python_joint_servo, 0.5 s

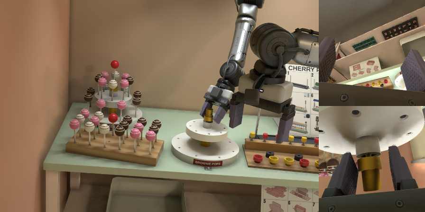R joints -57 18 -9 101 -64 -15 84, 46 -291 136, 61 -5 -79, 9 100 1, 46. L joints 49 18 -58 80 49 -96 48, 560 102 365, 0 0 -100, 0 -100 0, 94. Torso joints 745. Base. Camera 1417 456 724, -77 -54 -34, -60 80 8
right.servo_j([-1.003, 0.311, -0.158, 1.768, -1.109, -0.259, 1.470])
right.gripper.move(0.046)
left.servo_j([0.852, 0.318, -1.018, 1.388, 0.852, -1.673, 0.836])
left.gripper.move(0.094)
torso.move(0.745)
base.move(0.000, 0.000, 0.000)

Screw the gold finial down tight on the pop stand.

right.servo_j([-0.827, 0.685, -0.511, 1.912, -0.339, -0.736, 1.157])
left.servo_j([0.852, 0.319, -1.018, 1.389, 0.852, -1.674, 0.836])
